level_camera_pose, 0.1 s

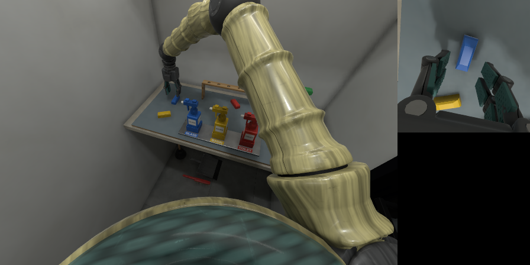R -155 550 798, -1 100 -1, 96 0 -29, 56. Camera 643, 0 76 65, 100 0 0
R461637450499600499596500471056

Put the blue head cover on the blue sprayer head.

R461639449499600499596500470056
